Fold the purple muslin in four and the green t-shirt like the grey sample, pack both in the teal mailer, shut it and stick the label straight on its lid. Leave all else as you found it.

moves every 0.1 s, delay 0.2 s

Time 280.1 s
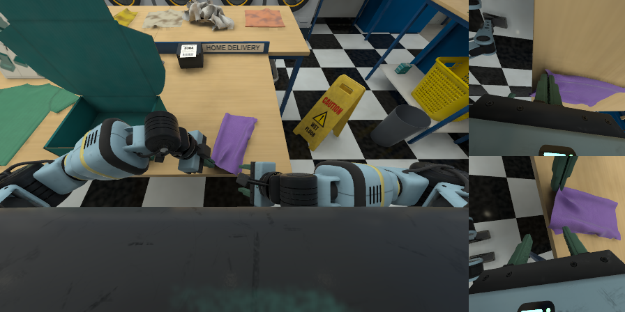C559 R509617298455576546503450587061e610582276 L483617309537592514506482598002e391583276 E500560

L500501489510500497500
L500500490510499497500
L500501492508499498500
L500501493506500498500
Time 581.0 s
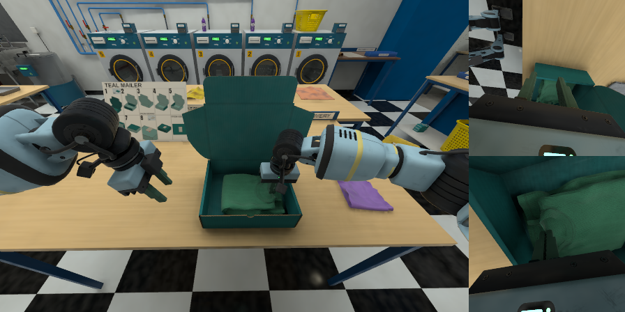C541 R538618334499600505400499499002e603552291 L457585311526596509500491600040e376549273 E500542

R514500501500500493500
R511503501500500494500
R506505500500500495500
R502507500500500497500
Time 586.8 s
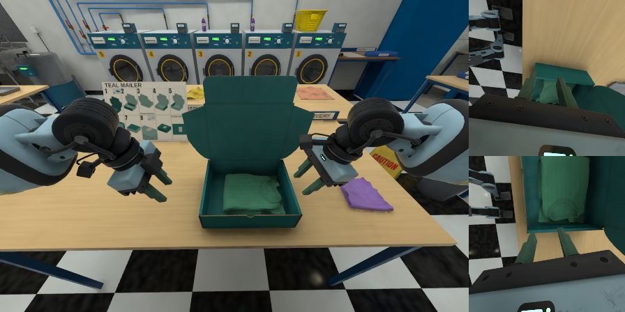C541 R550588317473596510482485597043e629543270 L457585311526596509500491600040e376549273 E500542

R501500497499506502503
R501499497499506502500
R501500497499506502500
R501500498
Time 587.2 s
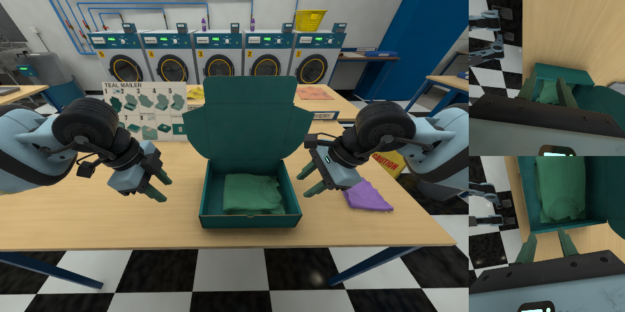C541 R551588315470595512493485599043e631543268 L457585311526596509500491600040e376549273 E500542

hold
hold
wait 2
B500499500
B500497500
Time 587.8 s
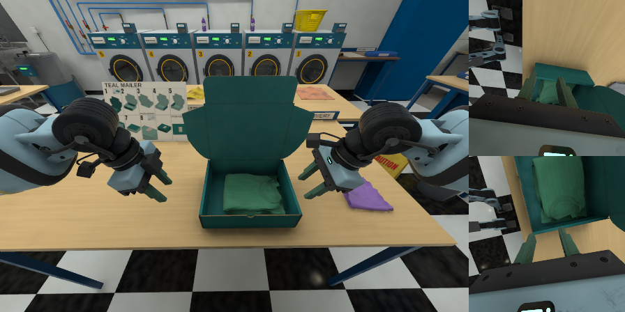C541 R551587315469594513499486599046e632544266 L457585311526596509500491600040e376549273 E500542

B500493500
B500489500
B501485500
B501482500
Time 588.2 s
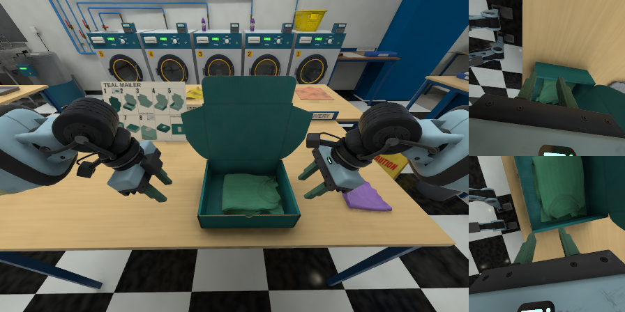C541 R551587315469594513499486599046e632544266 L457585311526596509500491600040e376549273 E500542

B501479501
B501476501
B501474500
B501471500
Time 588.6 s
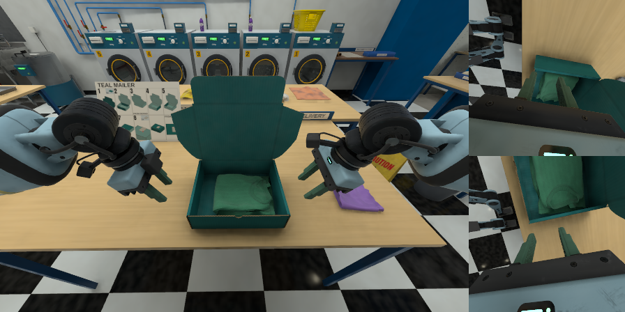C541 R551587315469594513499486599046e631544266 L457585311526596509500491600040e375549273 E500542

B501468501
B501466501
B501465500
B502464500
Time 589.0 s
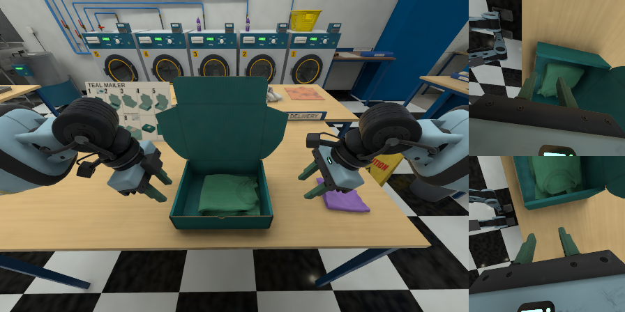C541 R551587315469594513499486599046e632544266 L457585311526596509500491600040e376549273 E500542

B502462501
B502462501
B501461501
R500500499 B501461500
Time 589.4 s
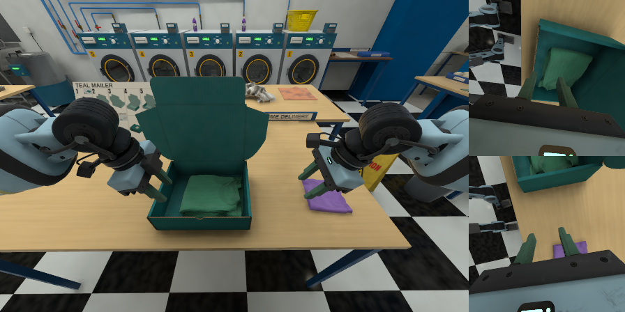C541 R551587315469594513499486599046e630544266 L457585311526596509500491600040e374549273 E500542

B501461500
B502462501
B502464501
B501465501
